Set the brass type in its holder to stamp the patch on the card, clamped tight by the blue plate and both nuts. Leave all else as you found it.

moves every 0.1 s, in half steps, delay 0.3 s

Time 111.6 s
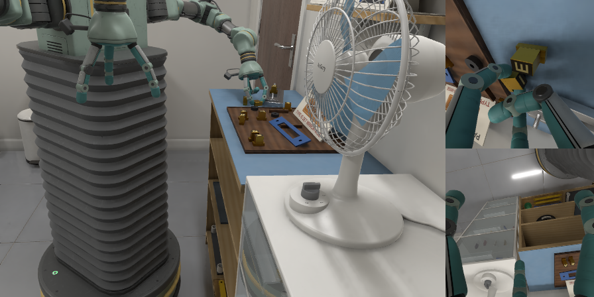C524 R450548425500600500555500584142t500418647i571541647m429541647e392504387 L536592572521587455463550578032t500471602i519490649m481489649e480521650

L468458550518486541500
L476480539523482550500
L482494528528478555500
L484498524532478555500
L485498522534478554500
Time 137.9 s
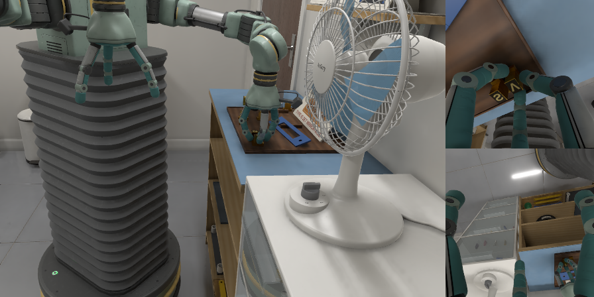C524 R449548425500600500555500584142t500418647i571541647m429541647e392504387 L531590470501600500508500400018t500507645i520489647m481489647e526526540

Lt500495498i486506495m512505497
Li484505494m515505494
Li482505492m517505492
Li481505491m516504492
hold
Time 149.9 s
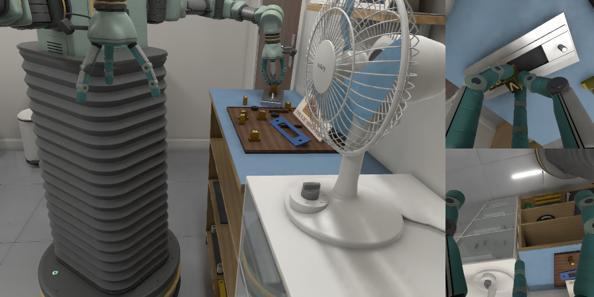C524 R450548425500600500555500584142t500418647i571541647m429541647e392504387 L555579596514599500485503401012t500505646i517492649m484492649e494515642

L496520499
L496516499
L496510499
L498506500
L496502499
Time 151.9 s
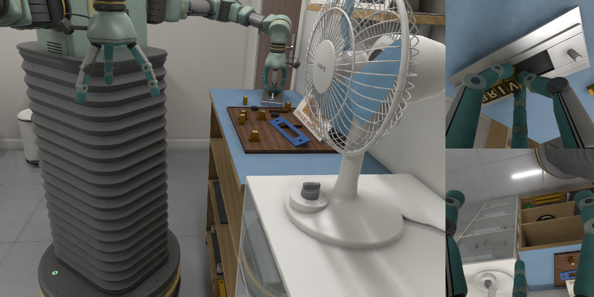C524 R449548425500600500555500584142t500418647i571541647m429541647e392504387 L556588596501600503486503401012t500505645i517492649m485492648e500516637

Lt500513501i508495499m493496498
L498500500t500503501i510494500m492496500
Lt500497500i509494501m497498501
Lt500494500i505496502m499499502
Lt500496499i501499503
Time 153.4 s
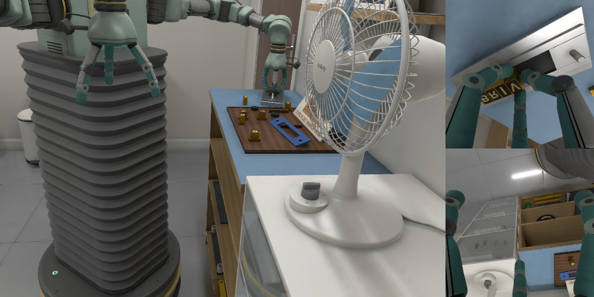C524 R450548425500600500555500584142t500418647i571541647m429541647e392504387 L556588597501600503486503401022t500510646i519492649m477487648e500516637

L469434479500538502500t500501500i500497500m499499499
L445458461500568502500
L425486448500592502500
L412510438498610502500i499499499
L410516436497616504500m500499499
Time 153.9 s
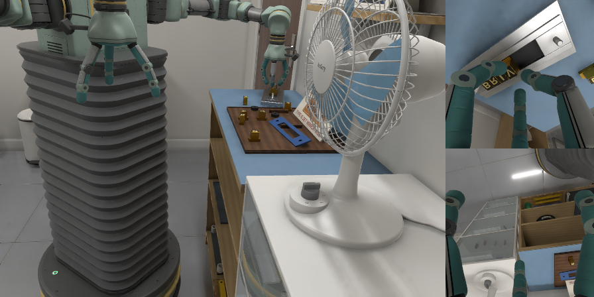C524 R450548425500600500555500584142t500418647i571541647m429541647e392504387 L553579594501600503473503404029t500511646i526487648m476487648e499515638

L410518436497614504500
L414516439500608502500
L425514446498594502500m499500500
L438512456498578502500
L456508469498556502500
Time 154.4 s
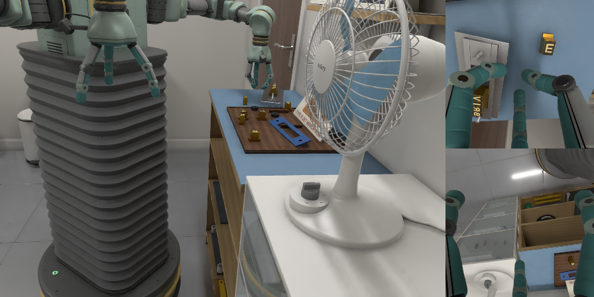C524 R449548425500600500555500584142t500418647i571541647m429541647e392504387 L537580583501600501416501446029t500511646i524486647m476486647e496515640

L469504479500540500500
L481502489500522500500
hold
L496498499
hold
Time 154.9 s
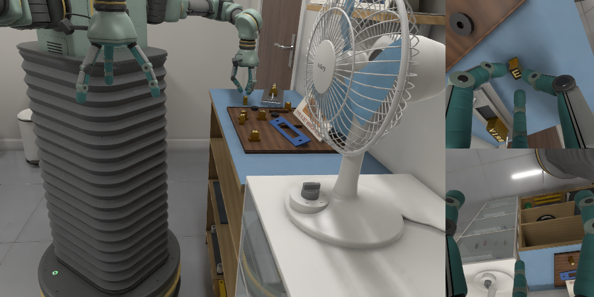C524 R450548425500600500555500584142t500418647i571541647m429541647e392504387 L524583574501600500400501500029t500511646i524486647m476486647e498516639

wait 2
L499516504
L501534510
L501546510
L501540506
L500524502
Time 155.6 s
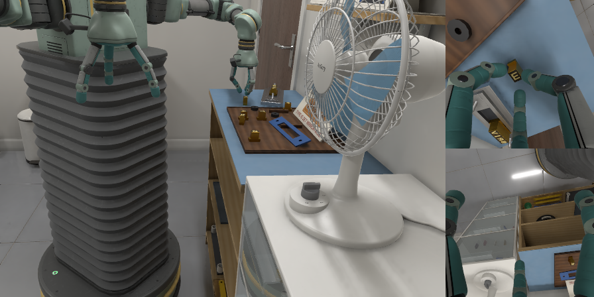C524 R450548425500600500555500584142t500418647i571541647m429541647e392504387 L524584573500600500400500503029t500511646i524486647m476486647e498516638

L498510500
hold
hold
hold
Lt500493498i491505500m509505500
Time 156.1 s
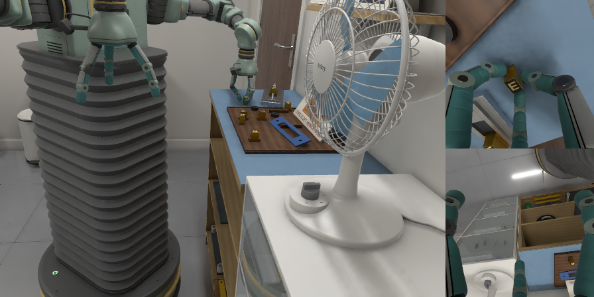C524 R450548425500600500555500584142t500418647i571541647m429541647e392504387 L525592575500600500400500502029t500511646i524486647m476486647e498517638

Li491505501m509505501
Li491505500m509505500
Lt500498500m506503500
Lt500498500i491505498m508504498
Lt500497499i488506496m511506496
Lt500496499i486507495m514507495
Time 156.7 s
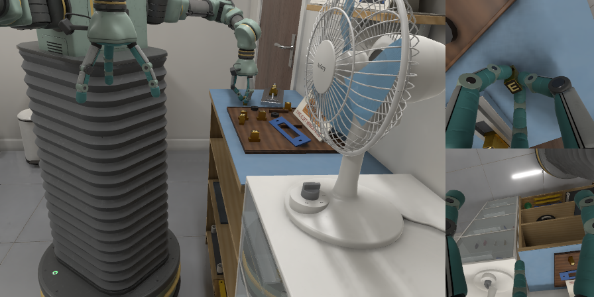C524 R450548425500600500555500584142t500418647i571541647m429541647e392504387 L524592575500600500400500502015t500505645i518490648m482490648e498517638

Lt500495498i483507492m516507492
Li482506491m518506491
Li482504492m518504492
hold
hold
L498472500
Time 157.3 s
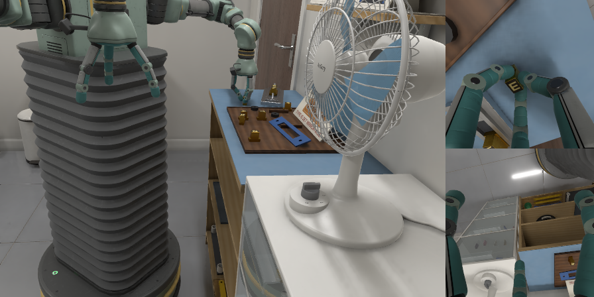C524 R450548425500600500555500584142t500418647i571541647m429541647e392504387 L524592575500600500400500502012t500506646i516492648m484492648e498517638

L502448502500496500500
L522434513499468496500
L545438527499436494500
L568456543497402491500
L583470551496382489500
L591484556492372487500
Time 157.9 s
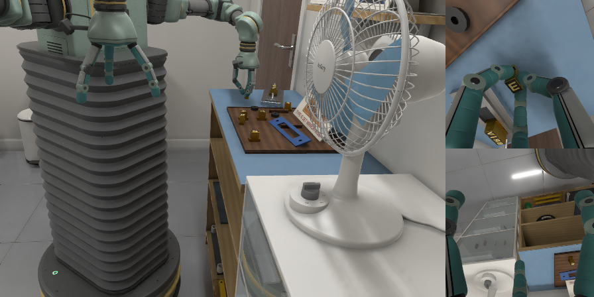C524 R450548425500600500555500584142t500418647i571541647m429541647e392504387 L527584576501600500400501493012t500505646i516492648m484492648e497516639

L591488554490372486500
L581490551490384488500
L569488541490402488500
L550490530493428491500
L534492519495450493500
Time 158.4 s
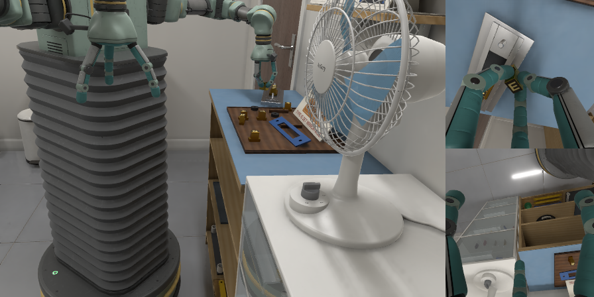C524 R450548425500600500555500584142t500418647i571541647m429541647e392504387 L545579587509600500442505419012t500505646i516492648m484492648e495515641

L517494511497472495500
L505496505498488498500
L498496502
L496496499
hold
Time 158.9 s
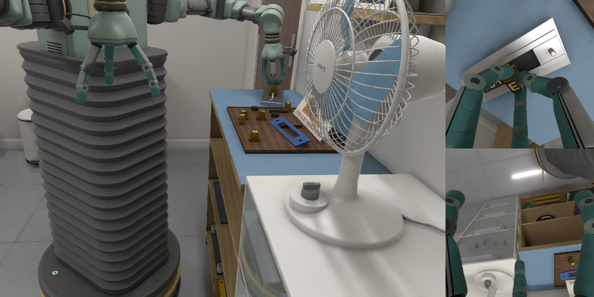C524 R450548425500600500555500584142t500418647i571541647m429541647e392504387 L555578592514599500483502401012t500505646i516492648m484492648e495515641

hold
L496500499
L496504499
L496512499
L496518499
L498524500
L498524500
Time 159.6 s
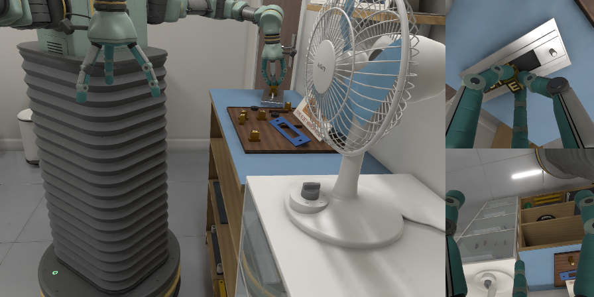C524 R450548425500600500555500584142t500418647i571541647m429541647e392504387 L555579592514599500484502401012t500505646i516492648m484492648e495515641

L498520500
L496516499
L496510499
hold
L496500499
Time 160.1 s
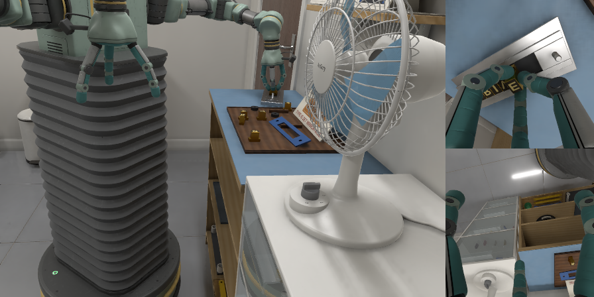C524 R450548425500600500555500584142t500418647i571541647m429541647e392504387 L555585592514599500484503401012t500505646i516492648m484492648e496515640

L494498499
L494498499502500502500
L496498499501500506500
L500500500502500512500
L502502498504500517500
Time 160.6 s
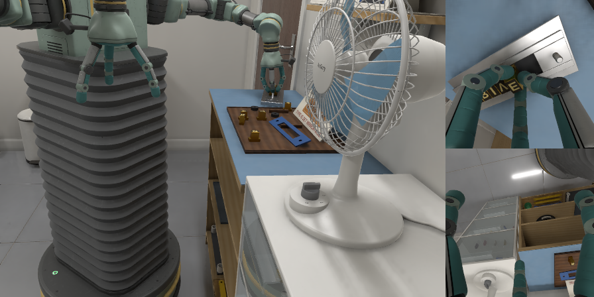C524 R450548425500600500555500584142t500418647i571541647m429541647e392504387 L554586592514599500484502401012t500505646i516492648m484492648e496516640

L502502500504498517500
L502502500504500515500
L502502502502500510500
L502500502501500506500
hold
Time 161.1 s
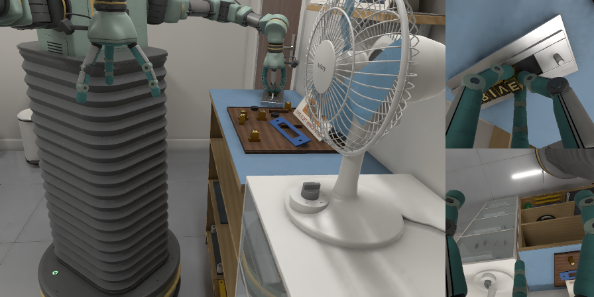C524 R450548425500600500555500584142t500418647i571541647m429541647e392504387 L555587592505600502484503401012t500505646i516492648m484492648e499517637

hold
L498498502500500500500
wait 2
Lt500505500i507496500m493496500
Lt500508500i509495500m491495500
Lt500511500i508495499m492495499
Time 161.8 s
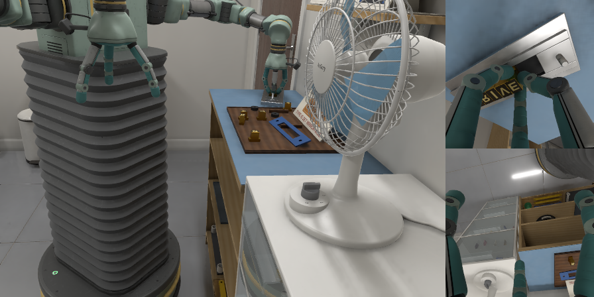C524 R450548425500600500555500584142t500418647i571541647m429541647e392504387 L555588593501600503483503401012t500505646i516492648m484492648e501518636

Lt500504501i508495500m492495500
Lt500499500i502498499m497498499
Lt500497500m500499499
Lt500498500
hold
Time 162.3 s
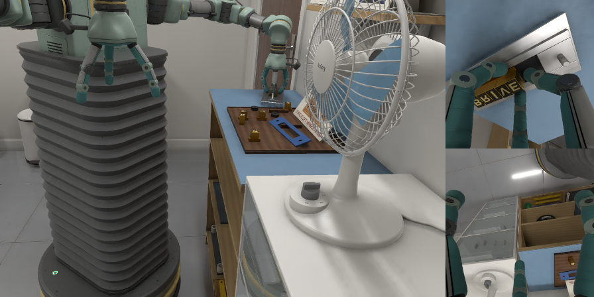C524 R450548425500600500555500584142t500418647i571541647m429541647e392504387 L555588593501600503484503401032t500514646i526486648m474486648e501518636

hold
L496474499
L495452493500504500500
L483442463501522504500
L468452429502546510500
L456470390502570516500
L448488371501584518500
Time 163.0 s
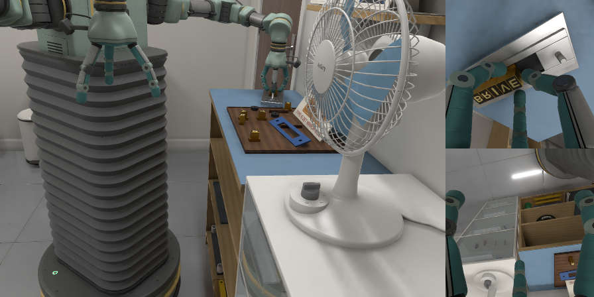C524 R450548425500600500555500584142t500418647i571541647m429541647e392504387 L555585593501600503483503401030t500512646i525486647m475486647e501517636

L442498360499590520500
L440502360499592522500
L438502359494594523500
L438502359493592523500
L440502360490592525500
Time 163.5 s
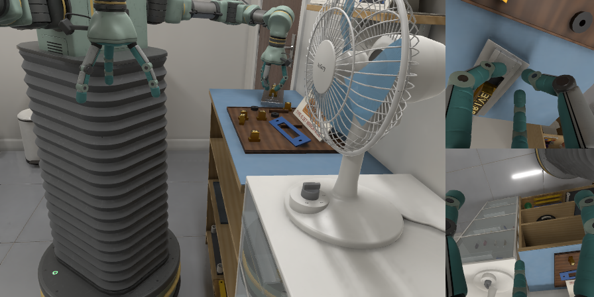C524 R450548425500600500555500584142t500418647i571541647m429541647e392504387 L547579571492600505439500421030t500511646i525486647m475486647e511519626

L440502360488590525500
L442504362486588526500
L443504366484584526500
L451502383484574524500
L458502403485562520500
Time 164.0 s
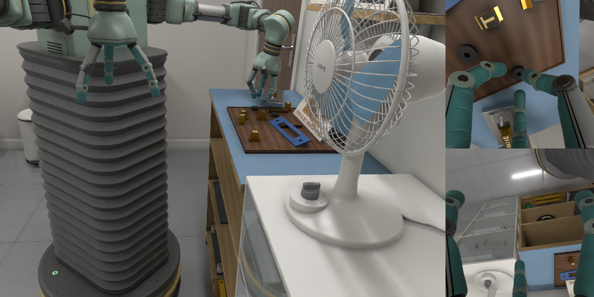C524 R450548425500600500555500584142t500418647i571541647m429541647e392504387 L535580544481598510405485471030t500511646i525486647m475486647e524521602

L470500431488544514500
L478500454491530509500
L487498478495516505500
L493498491
hold
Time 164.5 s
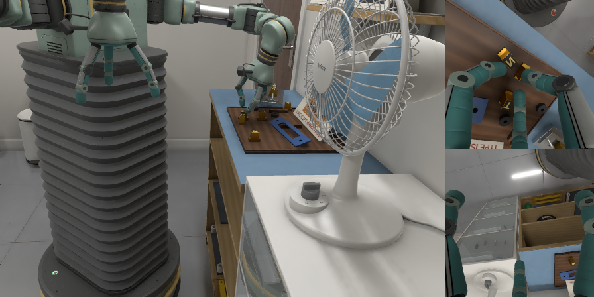C524 R449548425500600500555500584142t500418647i571541647m429541647e392504387 L524581517470594514411467531030t500511646i525486647m475486647e530521578

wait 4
L499498504
hold
L499498504
hold
hold
